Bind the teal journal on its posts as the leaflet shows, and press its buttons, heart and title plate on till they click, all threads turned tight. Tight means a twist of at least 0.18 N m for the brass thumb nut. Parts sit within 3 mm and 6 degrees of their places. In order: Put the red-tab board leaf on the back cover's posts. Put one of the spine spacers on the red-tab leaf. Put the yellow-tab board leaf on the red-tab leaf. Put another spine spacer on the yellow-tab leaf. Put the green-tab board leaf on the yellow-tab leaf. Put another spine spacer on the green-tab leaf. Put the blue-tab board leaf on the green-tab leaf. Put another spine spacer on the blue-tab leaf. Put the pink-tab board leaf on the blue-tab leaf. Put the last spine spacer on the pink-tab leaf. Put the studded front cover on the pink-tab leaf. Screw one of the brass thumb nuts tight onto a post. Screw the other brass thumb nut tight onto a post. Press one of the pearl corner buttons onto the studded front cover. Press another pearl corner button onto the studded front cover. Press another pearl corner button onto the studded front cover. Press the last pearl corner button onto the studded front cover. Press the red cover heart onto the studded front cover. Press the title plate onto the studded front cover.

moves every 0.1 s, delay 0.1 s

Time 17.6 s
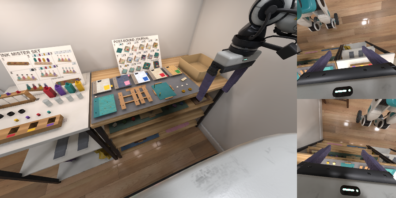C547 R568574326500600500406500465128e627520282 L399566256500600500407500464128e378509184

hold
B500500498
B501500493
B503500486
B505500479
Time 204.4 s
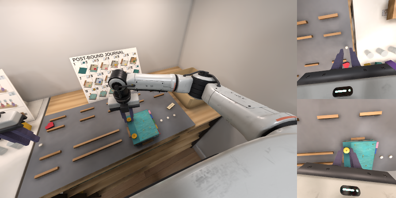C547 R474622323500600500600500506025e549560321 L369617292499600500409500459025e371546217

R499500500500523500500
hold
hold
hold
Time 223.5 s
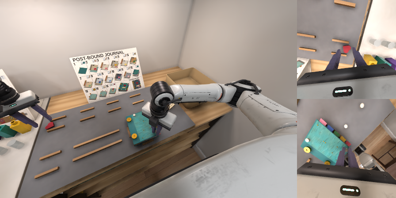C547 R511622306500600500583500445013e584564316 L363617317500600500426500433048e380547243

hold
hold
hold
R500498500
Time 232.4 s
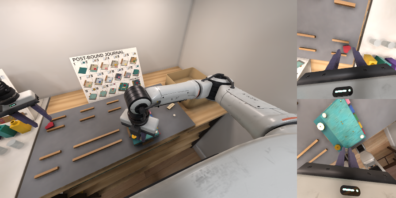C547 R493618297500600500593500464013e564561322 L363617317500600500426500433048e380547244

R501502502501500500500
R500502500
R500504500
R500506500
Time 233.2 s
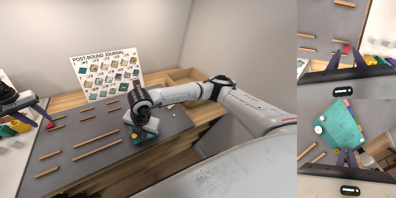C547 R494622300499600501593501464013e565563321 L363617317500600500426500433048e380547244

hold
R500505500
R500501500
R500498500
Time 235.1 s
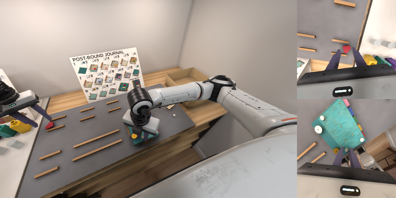C547 R494621299500600501593501464024e565562321 L363617317500600500426500433048e380547243

R505482504
R516485512
R527493521
R535499527
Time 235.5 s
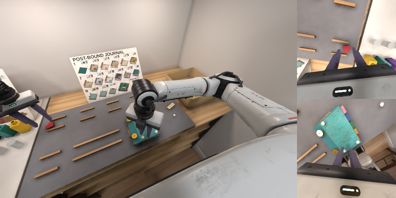C547 R501616304499600501593501464024e573559321 L363617317500600500426500433048e380547243

R538501531
R539502532
R540502531500500499500
R540502531
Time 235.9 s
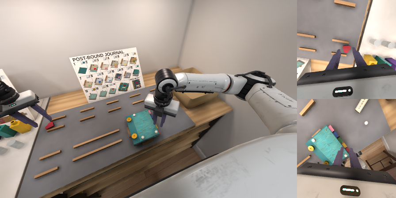C547 R518616318500600500593500464024e593555315 L363617317500600500426500433048e380547243

R539502532
R538502531
R536502528
R529502522
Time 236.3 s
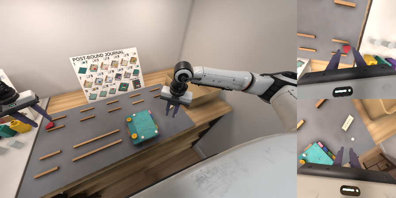C547 R535617332500600500593500464024e606552308 L363617317500600500426500433048e380547243

R520501516
R510501509
R503500503
hold
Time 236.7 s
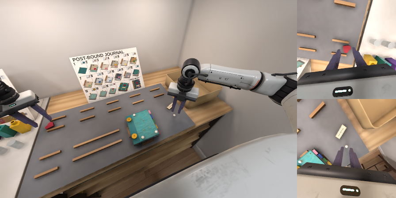C547 R540617336500600500593500464024e609551306 L363617317500600500426500433048e380547243

hold
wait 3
R499509500
R499518500e499503500
R500520500e499503500
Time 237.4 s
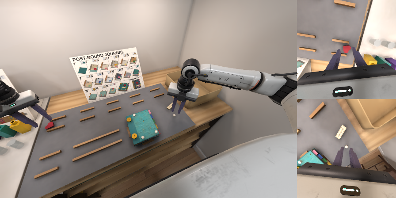C547 R540620336500600500593500464024e609552306 L363617317500600500426500433048e380547243

R500518500
R500517500
R500514500
R500508500
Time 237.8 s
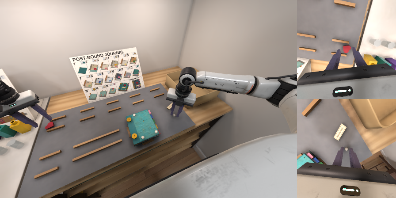C547 R540628336500600500593500464024e608554306 L363617317500600500426500433048e380547243

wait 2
R500499500500500500482
hold
R500500500
hold
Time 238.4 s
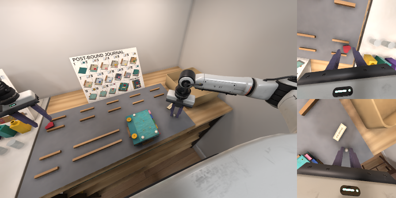C547 R540629336500600500593500464024e608554306 L363617317500600500426500433048e380547243

hold
hold
hold
hold
R499488500
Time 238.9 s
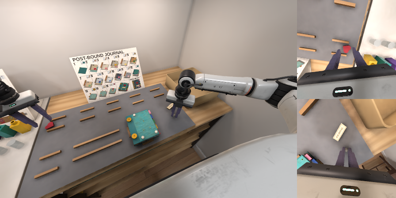C547 R540629336500600500593500464013e608554306 L363617317500600500426500433048e380547243

R496475500
R483471500
R469474499
R458484499
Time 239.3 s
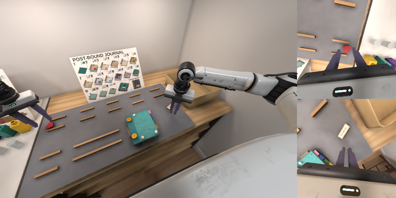C547 R533618336500600500593500464013e603552310 L363617317500600500426500433048e380547243

R452494499
R449499499
R449500499e456503518
R453500499
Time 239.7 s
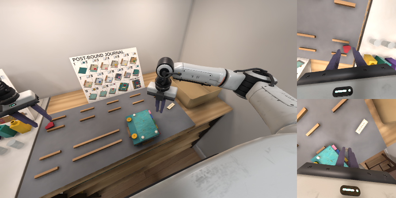C547 R511616335501600500593499464013e583555319 L363617317500600500426500433048e380547243

R458501499
R469504500
R480506500
R490504500
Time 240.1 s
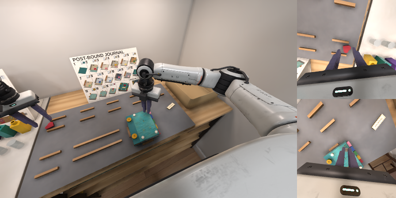C547 R497618335500600500593500464013e570556322 L363617317500600500426500433048e380547243

hold
hold
hold
hold
hold
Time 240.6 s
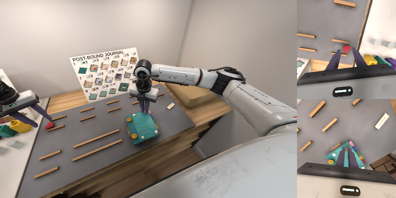C547 R496618335500600500593500464013e569556322 L363617317500600500426500433048e380547243

hold
R503503506
R505506511
R504504508
R501501503
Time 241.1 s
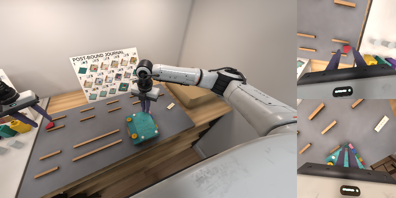C547 R497620338500600500593500464013e570556322 L363617317500600500426500433048e380547243

R499502500
R499505500
R500506500
R500506500
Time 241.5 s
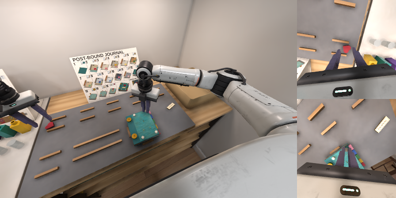C547 R497621338500600500593500464013e570557322 L363617317500600500426500433048e380547243

R500508500
R501511500
R501511500
R501510500
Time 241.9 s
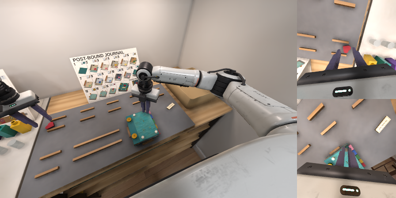C547 R497622339500600501593501464013e570558322 L363617317500600501426500433048e380547244

R501506500
R501502500
R501499500
R501498500
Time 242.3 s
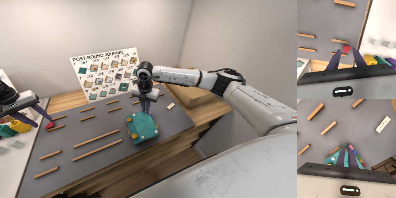C547 R497621338500600500593500464013e570557322 L363617317500600500426500433048e380547243

R501497500
hold
hold
hold
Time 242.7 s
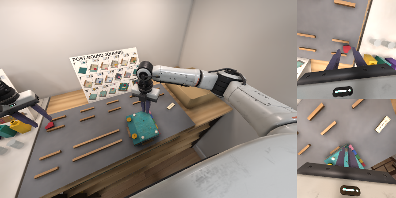C547 R497621338500600500593500464013e570557322 L363617317500600500426500433048e380547243

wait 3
R500500500 L499509500
R500502500 L498518500499501500500
L498520500499502500500
L499518501
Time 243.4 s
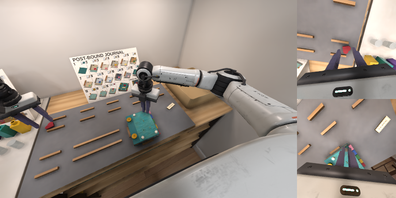C547 R497622338500600501593500464013e570557322 L362621317500600500426500433048e381549244

L499516500
L499514500
L500508500
hold
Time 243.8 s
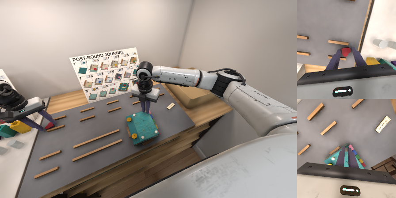C547 R497622338500600500593500464013e570557322 L362629317500600499425500434048e382552246

hold
R501501500499500500511 L500500500500500500479
hold
hold
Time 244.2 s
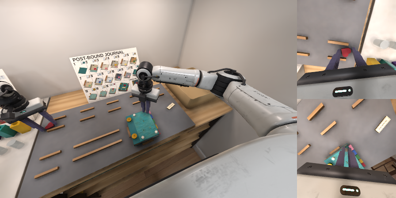C547 R497622338500600500593500464013e570557322 L362629317500600499425500434048e382552246

R500500500
hold
hold
R500500500
